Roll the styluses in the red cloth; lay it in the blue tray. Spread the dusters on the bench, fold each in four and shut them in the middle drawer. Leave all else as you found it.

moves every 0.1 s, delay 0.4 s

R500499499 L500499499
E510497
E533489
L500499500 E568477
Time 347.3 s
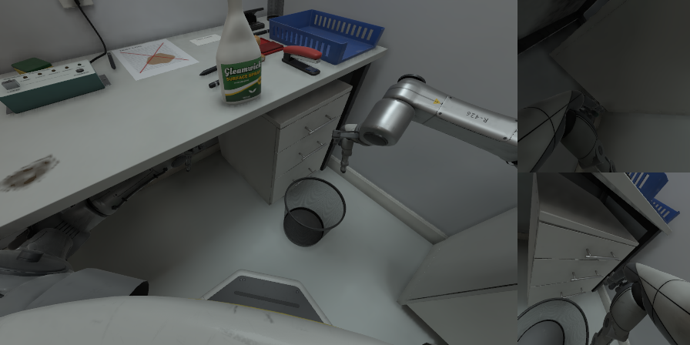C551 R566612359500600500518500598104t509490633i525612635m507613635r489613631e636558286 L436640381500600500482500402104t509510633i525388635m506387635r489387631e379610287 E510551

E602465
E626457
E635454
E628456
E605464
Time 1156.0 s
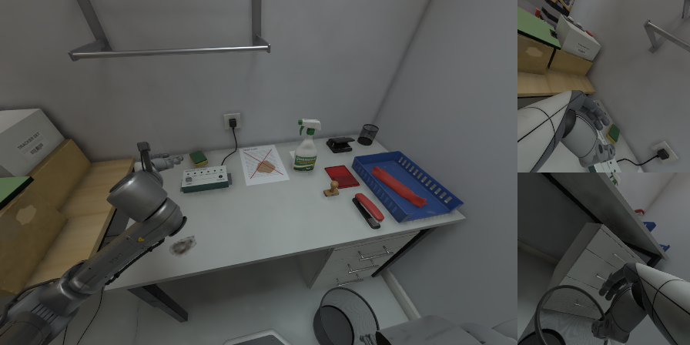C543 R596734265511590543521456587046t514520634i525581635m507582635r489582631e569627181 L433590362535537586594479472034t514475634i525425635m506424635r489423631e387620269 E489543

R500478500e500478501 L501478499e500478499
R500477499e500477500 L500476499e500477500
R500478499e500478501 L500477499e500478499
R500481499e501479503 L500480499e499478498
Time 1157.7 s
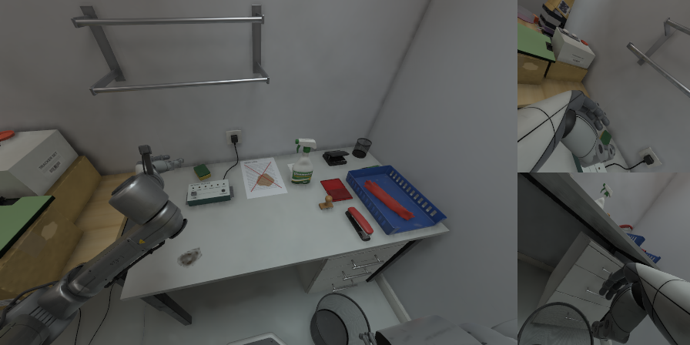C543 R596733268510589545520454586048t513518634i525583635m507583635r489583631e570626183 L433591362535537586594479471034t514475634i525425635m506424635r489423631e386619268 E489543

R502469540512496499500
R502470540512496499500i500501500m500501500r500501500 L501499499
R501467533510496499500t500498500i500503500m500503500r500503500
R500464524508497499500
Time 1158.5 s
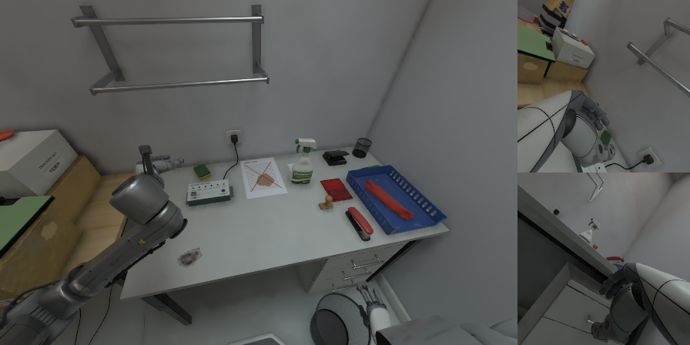C543 R597707300507571570508430571052t513517634i525585635m507585635r489586631e577629188 L433592362535537586594479472034t514475634i525425635m506424635r489423631e386620267 E489543

R499462515506497500500
R499462516506498499500t500499500
R497463519503498500500t499497500i500503500m500502500r500502500
R495463523499498500500
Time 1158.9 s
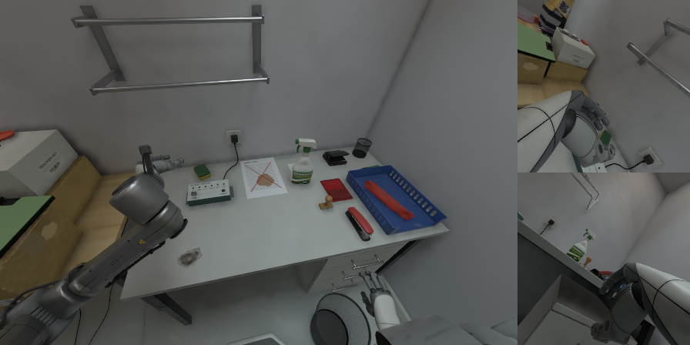C543 R596692307505567574505425566054t513516634i525586635m507586635r489587631e578627185 L433592362535537586594479471034t514475634i525425635m506424635r489423631e387620268 E489543

R494463525496499500500i500502500r500502500
R493463526496499500500
R493463525496499500500
R494463525496499500500
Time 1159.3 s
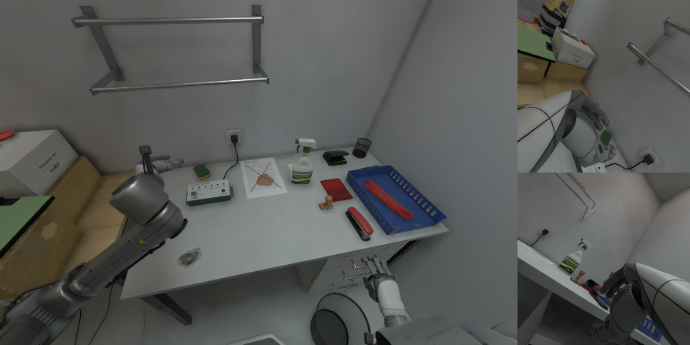C543 R595677315503563578503422563057t513514634i525588635m507587635r489588631e579626184 L433592362534537586594479472034t514475634i525425635m506424635r489423631e386620268 E489543

R494463525496499500500
R494463526495499500500
R494463525495500500500 L500499499
R494463525496500500500
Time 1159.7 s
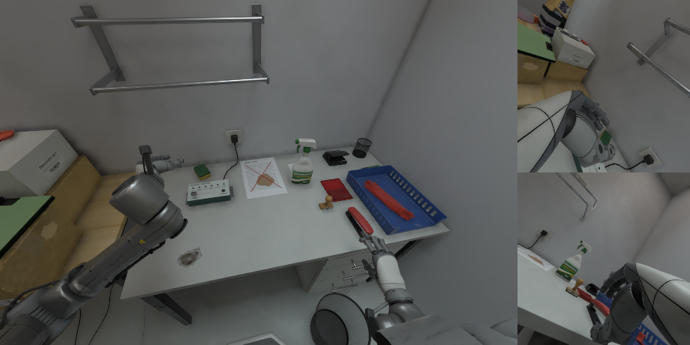C543 R592662325502568573502427568059t512513634i525589635m507588635r489589631e575629187 L433592362534537586594479472034t514475634i525425635m506424635r489423631e386620267 E489543

R492465528494500500500t500499500i500501500m500501500r500501500e515515538
R490467532491500500500e532513546
R489469534490501500500e534512555
R489469535490501500500e527511564
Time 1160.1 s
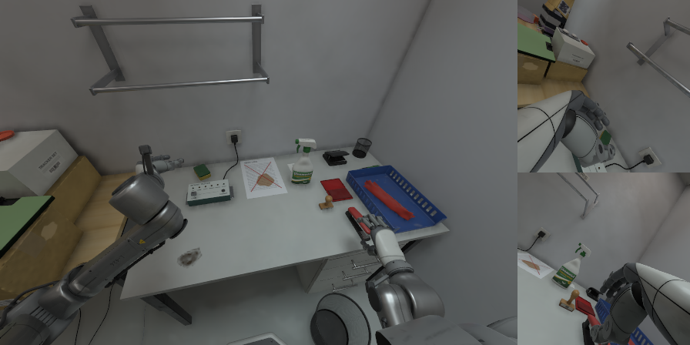C543 R590648336501573568502432573059t512513634i525589635m507588635r489589631e573636197 L433591362534537586594479472034t514475634i525425635m506424635r489423631e386619267 E489543

R488469535490501501500e522509571
R488468534489501500500e520504576
R488469534489500500500e518498579
R488469534489500500500
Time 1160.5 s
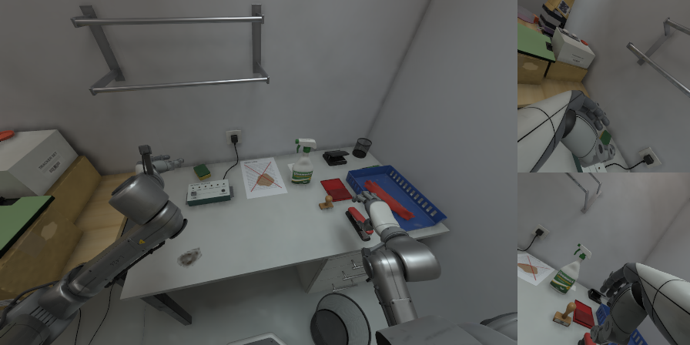C543 R586635349501581559502441581061t512512634i525590635m507589635r489590631e582641215 L433591362534537586594479472034t514475634i525425635m506424635r489423631e386619267 E489543

R488470534489501500500
R488469534489501500500
R488469535489501500500
R488470535489501500500
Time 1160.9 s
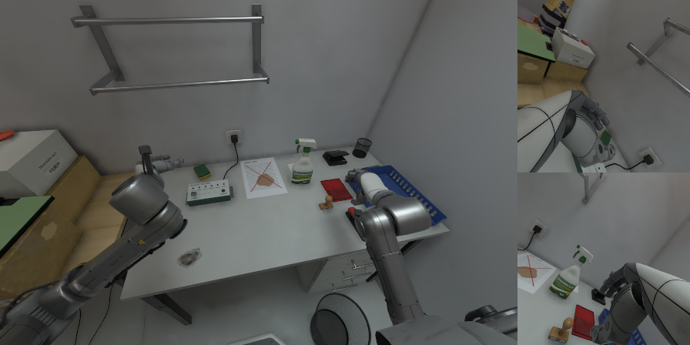C543 R581623363501589546503454589061t512512634i525590635m507589635r489590631e590643245 L433592362534537586594479472034t514475634i525425635m506424635r489423631e386620267 E489543

R486474538489500500500
R482481544488500500500
R480487548488500500500
R478489550488500501500
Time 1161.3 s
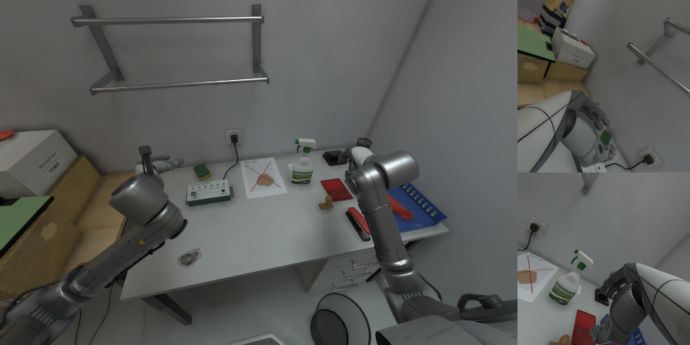C543 R576612376501595531505469595061t512512634i525590635m507589635r489590631e594636276 L433592362534537586594479472034t514475634i525425635m506424635r489423631e386620267 E489543

R478489549488500501500
R479489549488500501500
R479489550488500500500
R479490549489500500500
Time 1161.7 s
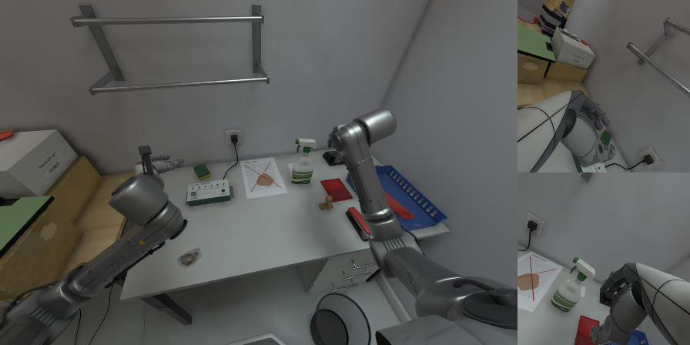C543 R569605394501599513505487599061t512512634i525590635m507589635r489590631e589623303 L433592362534537586594479472034t514475634i525425635m506424635r489423631e386620267 E489543

R484492535493500500500
R492497515
hold
R501500498
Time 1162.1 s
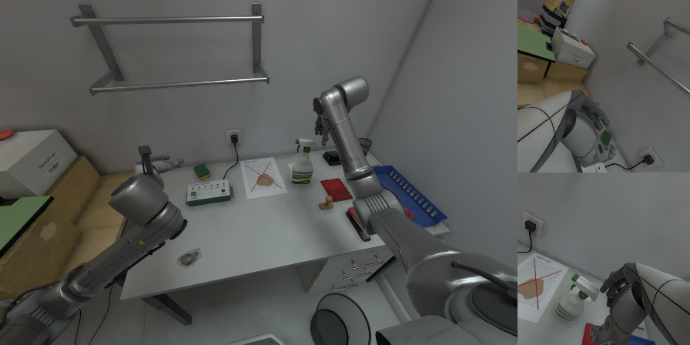C543 R561601414500600494505506600061t512512634i525590635m507589635r489590631e580606323 L434591361534537586594479472034t514475634i525425635m506424635r489423631e386620266 E489543

hold
R498506505499500500500
R496514511497500500500
R495520515495500500500
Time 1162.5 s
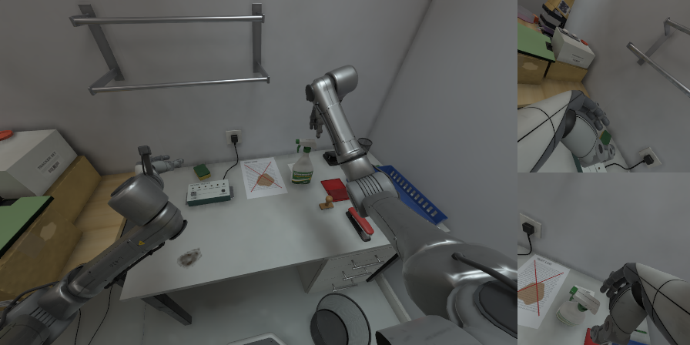C543 R558600420500599489505511599061t512512634i525590635m507589635r489590631e575596331 L434591361534537586594479471034t514475634i525425635m506424635r489423631e387620266 E489543

R495521516495500500500t500501500i500499500r500499500
R496518512
R497516505
R499514501
